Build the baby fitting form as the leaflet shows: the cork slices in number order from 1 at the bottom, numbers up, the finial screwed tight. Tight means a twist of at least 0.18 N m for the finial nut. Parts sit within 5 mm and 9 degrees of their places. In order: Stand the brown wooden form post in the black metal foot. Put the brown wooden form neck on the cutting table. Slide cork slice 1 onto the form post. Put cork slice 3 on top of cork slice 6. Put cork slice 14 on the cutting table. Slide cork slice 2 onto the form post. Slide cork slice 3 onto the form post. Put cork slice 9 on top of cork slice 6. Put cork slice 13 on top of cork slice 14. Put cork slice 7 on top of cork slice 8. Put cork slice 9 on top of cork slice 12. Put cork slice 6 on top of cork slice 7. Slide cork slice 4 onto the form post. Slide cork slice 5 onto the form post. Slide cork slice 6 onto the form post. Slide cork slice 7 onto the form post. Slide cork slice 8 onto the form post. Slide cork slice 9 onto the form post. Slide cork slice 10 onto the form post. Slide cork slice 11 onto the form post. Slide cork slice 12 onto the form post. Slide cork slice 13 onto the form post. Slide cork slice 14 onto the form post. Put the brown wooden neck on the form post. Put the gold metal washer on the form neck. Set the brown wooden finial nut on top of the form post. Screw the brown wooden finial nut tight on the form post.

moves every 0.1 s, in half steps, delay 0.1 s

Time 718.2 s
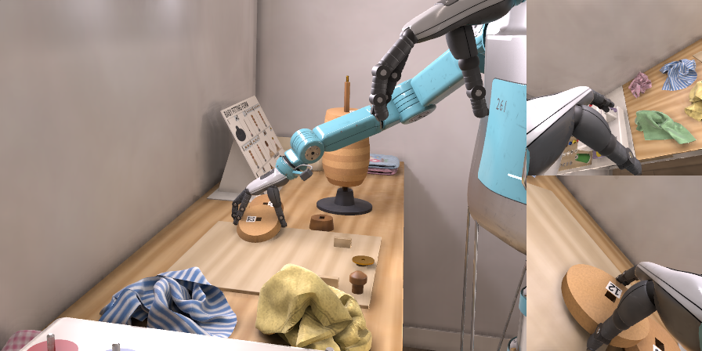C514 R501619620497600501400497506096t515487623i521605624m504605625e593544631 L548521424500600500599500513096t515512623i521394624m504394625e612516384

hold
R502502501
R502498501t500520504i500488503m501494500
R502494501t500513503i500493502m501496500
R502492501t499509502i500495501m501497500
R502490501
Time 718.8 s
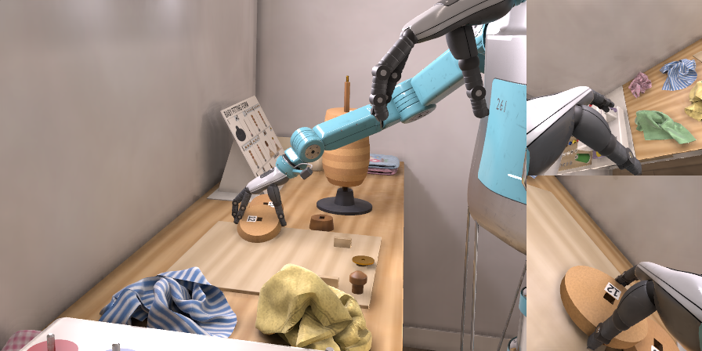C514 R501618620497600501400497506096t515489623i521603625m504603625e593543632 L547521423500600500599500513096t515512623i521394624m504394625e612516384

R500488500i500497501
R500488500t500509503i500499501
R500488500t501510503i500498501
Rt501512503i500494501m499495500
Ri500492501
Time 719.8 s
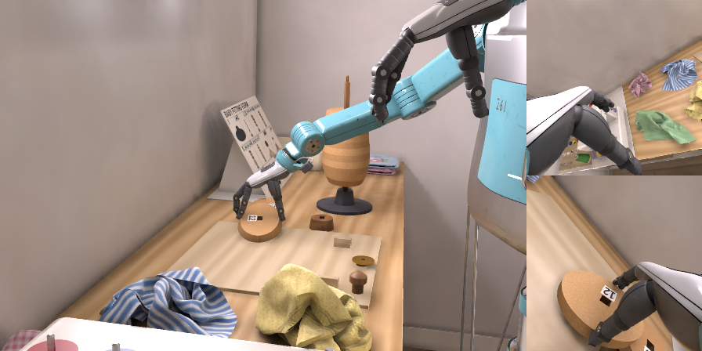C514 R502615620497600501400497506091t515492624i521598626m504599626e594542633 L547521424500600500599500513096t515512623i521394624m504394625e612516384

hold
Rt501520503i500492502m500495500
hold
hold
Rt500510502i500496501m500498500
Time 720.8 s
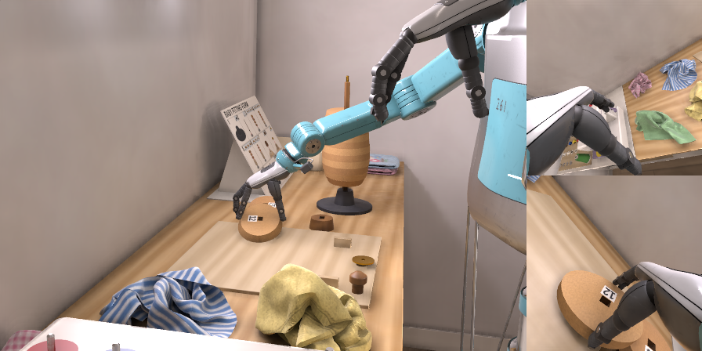C514 R502615620497600501400497506095t515490624i521599626m504601626e594542633 L547521424500600500599500513096t515512623i521394624m504394625e612516384

Rt500492496i500513494m500510497
Rt500490495i500516492m500510496
Rt500493497i500512494m500509497
Rm500504498
Ri500501500
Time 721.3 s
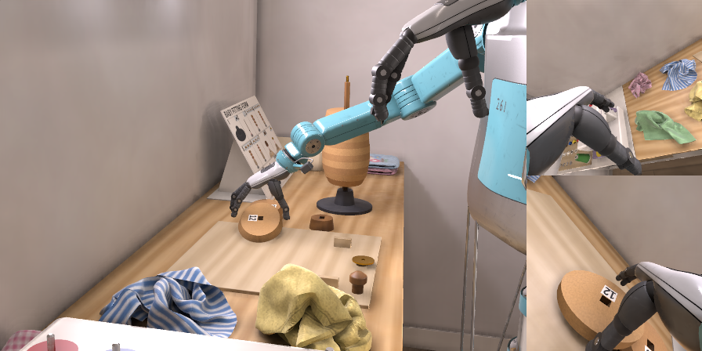C514 R502615620497600501400497506096t515481620i521612620m504612622e594542633 L547521424500600500599500513096t515512623i521394624m504394625e612516384

hold
hold
R500498500i500499500
R500490500496500498500
R501480498490500498500e496478514
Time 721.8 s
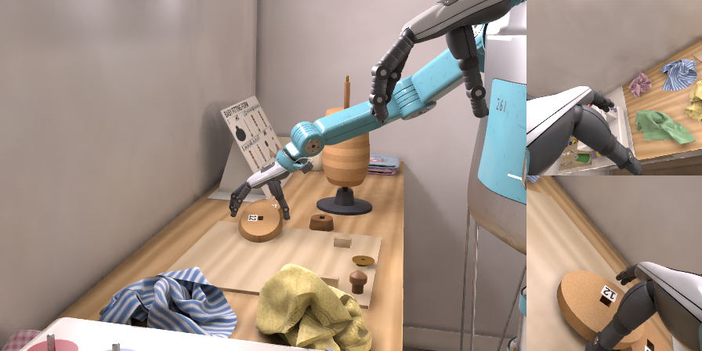C514 R502615620497600501400497506096t515481620i521612621m504613622e594542633 L547521424500600500599500513096t515512623i521394624m504394625e612516384

R501472498486500498500
R500472496484500497500
R500478496486500496500
hold
hold
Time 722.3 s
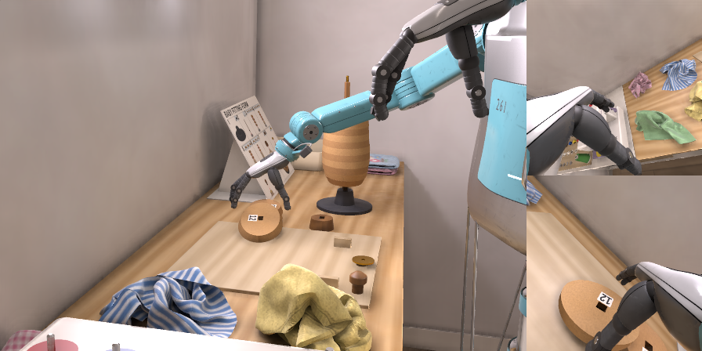C514 R502608619500599489400500506096t515481620i521612621m504613622e593536636 L547521424500600500599500513096t515512623i521394624m504394625e612516384

hold
R500500500m500499500
Rt500502501i498498501m500483501
Rt500504502i496496502m500453490
Rt500506503i495494503m501438468
Rt500506503m502450455
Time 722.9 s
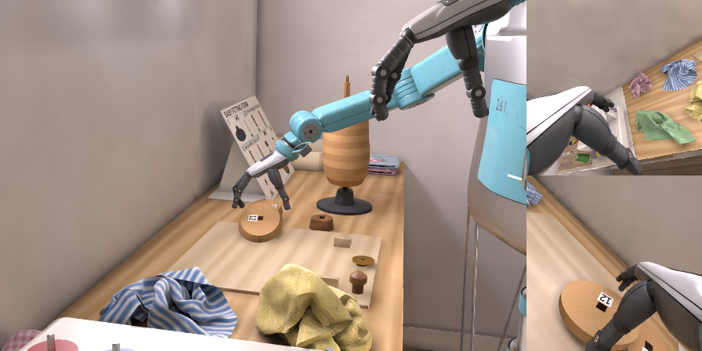C514 R502608619500599489400500506096t515483621i518610622m504581619e593536636 L547521424500600500599500513096t515512623i521394624m504394625e612516384

Rm502475467
Rt500502501m501493485
Ri499499500m500498493
Rm500500494
R501508498
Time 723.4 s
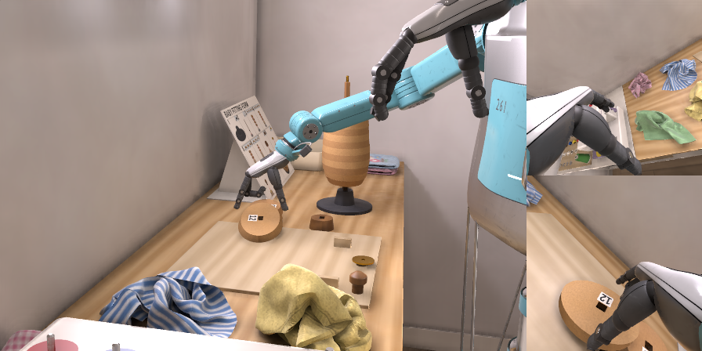C514 R502608619500599489400500506072t515488623i515605624m506544577e593536636 L547521424500600500599500513096t515512623i521394624m504394625e612516384

R502522496
R502532496502498501500
R501530498
R500526500
R500524504
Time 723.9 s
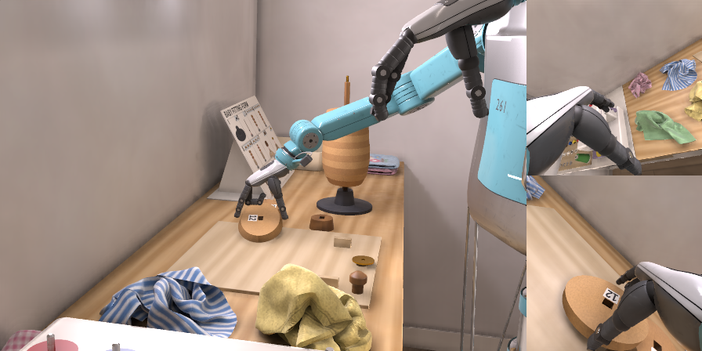C514 R502614618499599490400500505072t515488623i515605623m506544574e593539634 L547521424500600500599500513096t515512623i521394624m504394625e612516384

R500516504
R499508502
R500502500
hold
hold
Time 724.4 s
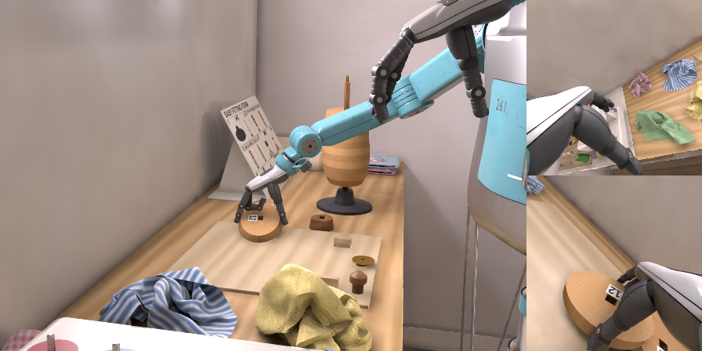C514 R502617619499599490400500505072t515488623i515606623m506544574e592541633 L547521424500600500599500513096t515512623i521394624m504394625e612516384

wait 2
Rt500504501i500489502
Rt500510501
Rt500507502i500494502
Rt500510503i500488503m500500499
Rt501521505i501476504m500500497
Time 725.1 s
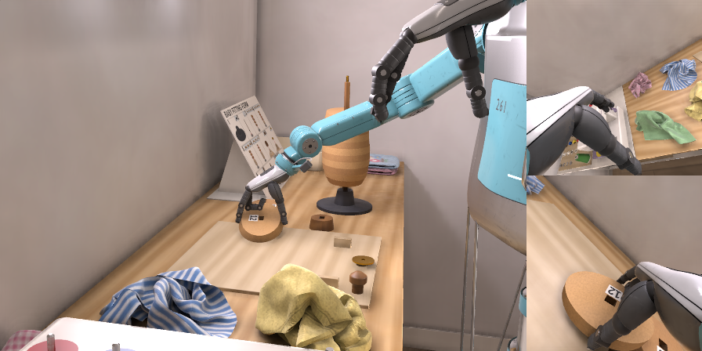C514 R502617619499599490400500505069t515489623i515603624m506544574e592541633 L547521424500600500599500513096t515512623i521394624m504394625e612516384

Rt501532504i501465502
Rm500500497
Rt500533504i501466501m500500497
Ri502466501m500500497
Rt500533504m500500497
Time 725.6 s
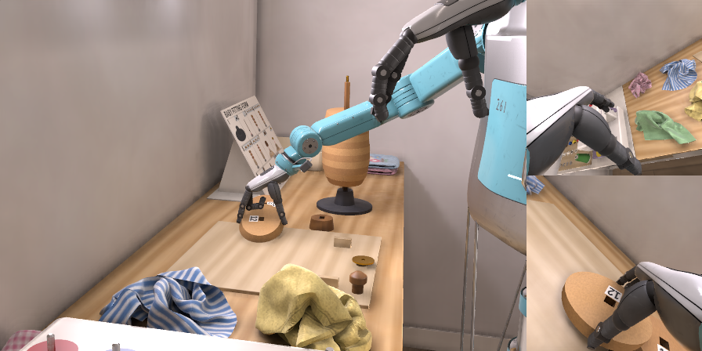C514 R502617619499599490400500505067t515490624i515600625m506544570e592541633 L547521424500600500599500513096t515512623i521394624m504394625e612516384

hold
Rm500500497
R500500500
R500496500
R500492500t500534504i501467501m500500497
R500486500
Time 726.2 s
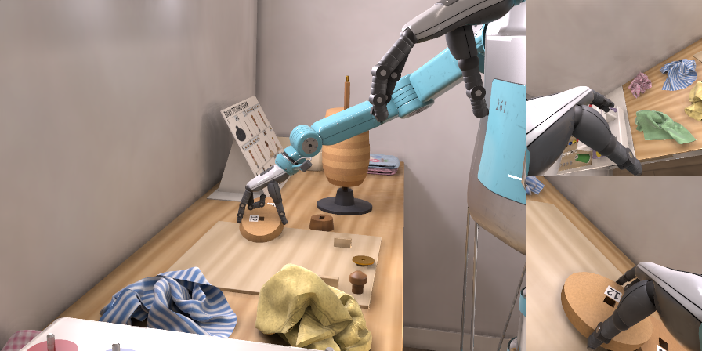C514 R502617619499599490400500505067t515489623i515599625m506544565e592541633 L547521424500600500599500513096t515512623i521394624m504394625e612516384

R502472501
R506448507
R515428515497498501500t501521501i502480497m500501500
R528416530496496500500t500488497i499518499m500499508
R538412543494496499500t500480497i499525500m500499508
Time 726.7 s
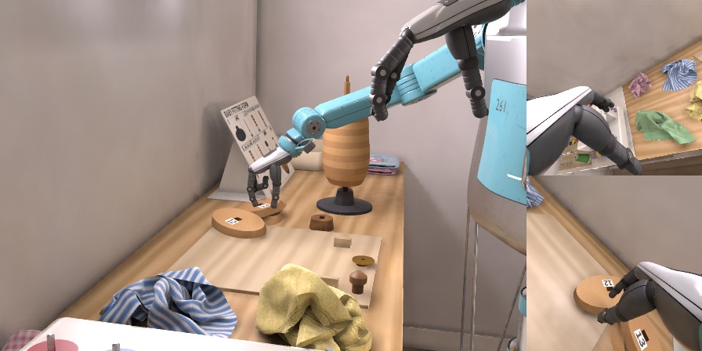C514 R504604621499599489400499504017t515522628i517565625m506544563e595534638 L547521424500600500599500513096t515512623i521394624m504394625e612516384

R487534485502502501500i498524500m500500507
Rm500501506
Ri500503499m500500504
hold
R504500500
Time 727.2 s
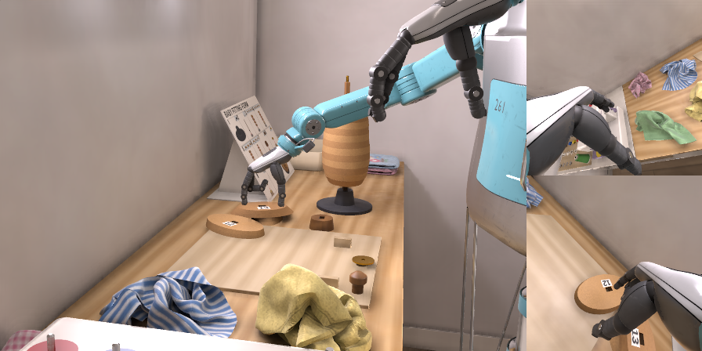C514 R503606621499599490400499505051t515502625i515592625m506544574e595534638 L547522423500600500599500513096t515512623i521394624m504394625e612516384

R497496503502494501500t500493500i500507500
R485486509510486502500t500489499i500509500
R478480514515480505500t500487498i500510499
R473480516519474506500i500508498
R471484516520470509500
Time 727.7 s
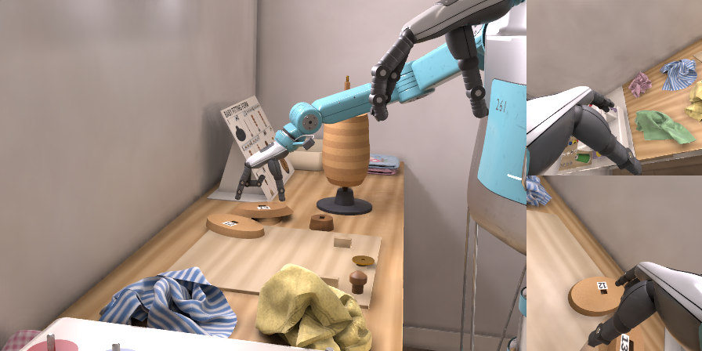C514 R500603623497600497400497493067t515490624i515602625m506543574e594533638 L547521424500600500599500513096t515512623i521394624m504394625e612516384

R472490514521470507500
R475494511519470506500
R476498509519468506500
R478504506521468507500
R478508499520468509500
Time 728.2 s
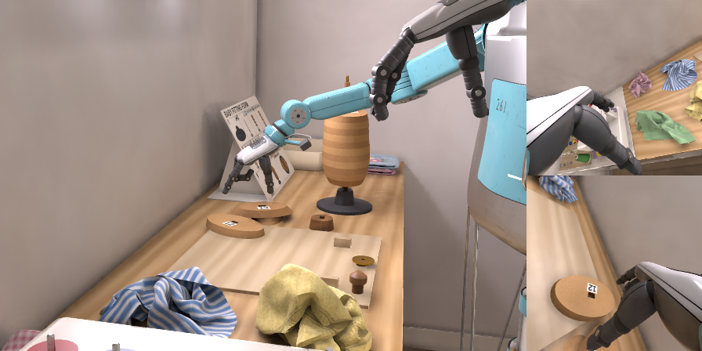C514 R493601627489598513407494464072t515488623i515606623m506543574e589533636 L548521424500600500599500513096t515512623i521394624m504394625e612516384

R481514494518468508500
R484520493519468506500
R487528485519468506500
R489536480516468507500
R493540477515470506500
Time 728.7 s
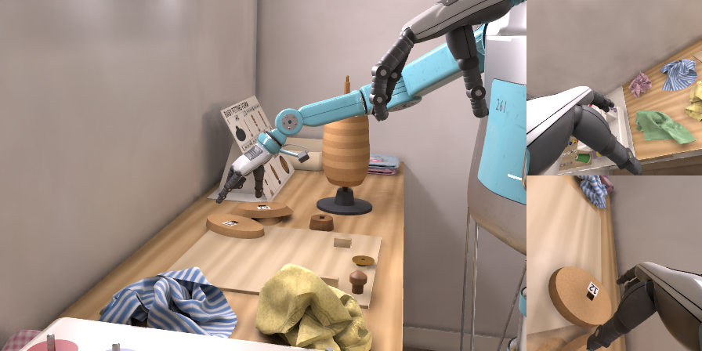C514 R488606625476594525422497438072t515488623i515606623m506543574e585537631 L547521424500600500599500513096t515512623i521394624m504394625e612516384

R494538478513474506500
R497528483509482504500
R500514491
R501504498502498501500
hold
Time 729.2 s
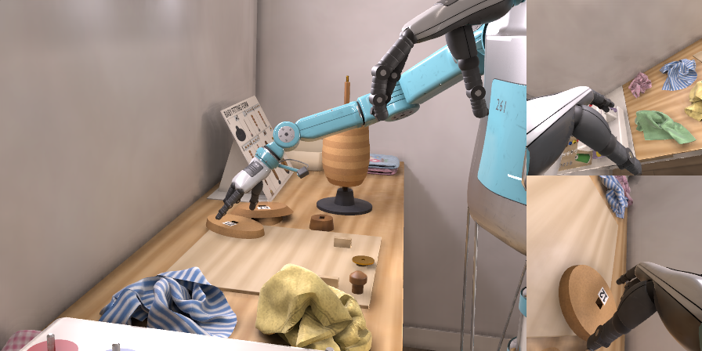C514 R487613621469591528433500426072t515488623i515606623m506543574e582542626 L547521424500600500599500513096t515512623i521394624m504394625e612516384

hold
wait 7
R497516501
R495532502500502500500
R496540500
R498536499
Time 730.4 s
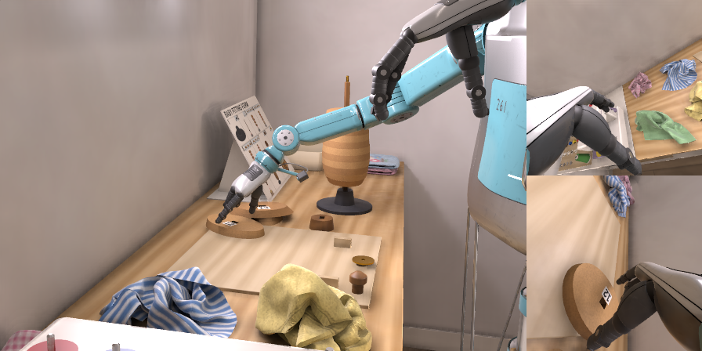C514 R486616621469591528433500426072t515488623i515606623m506543574e581544624 L548521424500600500599500513096t515512623i521394624m504394625e612516384

R500524500
hold
R500500500
hold
hold
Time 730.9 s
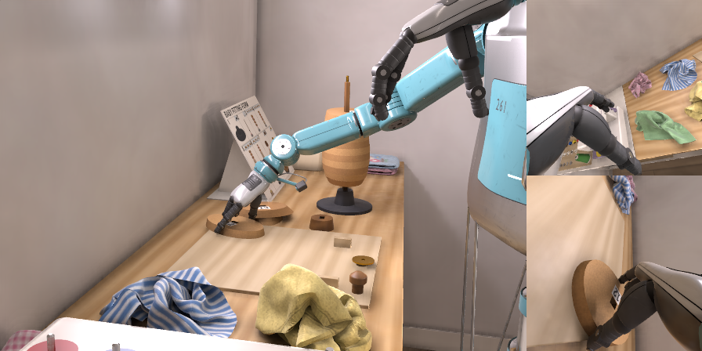C514 R486621621469591528432500426072t515488623i515606623m506543574e579547620 L547521424500600500599500513096t515512623i521394624m504394625e612516384

hold
Rt500509502i500490502
Rt500510502i500489502
Ri500492501
Rt500508502i500492502
Rt500515503i500485504m500500497
Rt501521503i501479504
Rm500500497
Rt500520503m500500497
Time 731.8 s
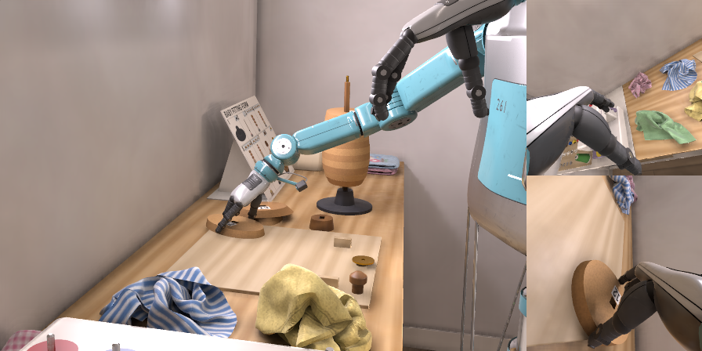C514 R486621621469591528432500426067t515491624i515602625m506543572e580546621 L548521424500600500599500513096t515512623i521394624m504394625e612516384

Rm500500497
Rm500500497
Rm500500497
hold
R500500500m500500497
R500498500
R500496500m500500497
R500494500
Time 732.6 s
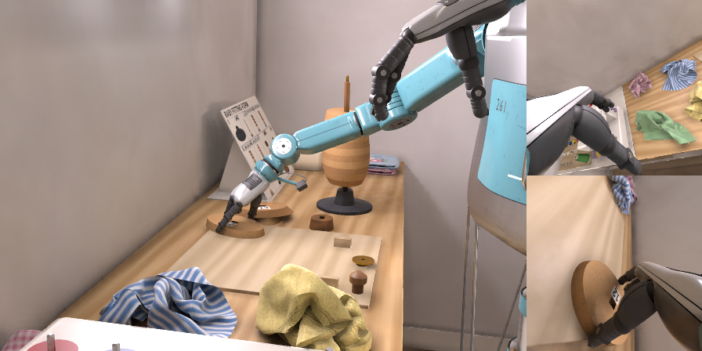C514 R486621621469591528432500426066t515491624i515601625m506543566e580546621 L547521424500600500599500513096t515512623i521394624m504394625e612516384

R499492502
R499492502m500501499
R500492500
R500494500
hold
